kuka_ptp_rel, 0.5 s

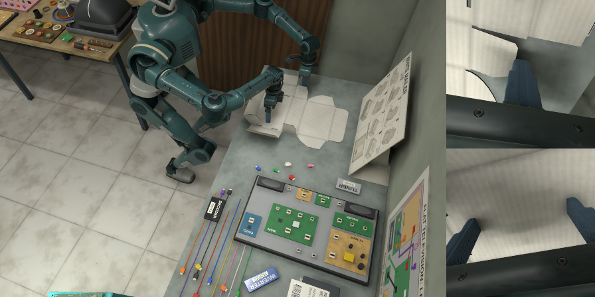R joints 82 21 -93 84 83 -83 64, 494 -65 735, 0 0 -100, 0 100 0, 109. L joints 84 16 -92 54 89 -83 38, 597 119 753, 0 -3 -100, 1 100 -3, 0. Torso joints 247. Base. Camera 705 -1056 1876, -25 52 -81, 94 33 -7

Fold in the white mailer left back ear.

R: PTP_REL {A1 0.02, A2 -0.05, A3 0.00, A4 -0.01, A5 0.00, A6 -0.04, A7 0.04}
R: GRIP(110.0)
L: PTP_REL {A1 -0.86, A2 -1.81, A3 5.77, A4 -1.06, A5 3.75, A6 1.71, A7 -0.36}
L: GRIP(0.3)
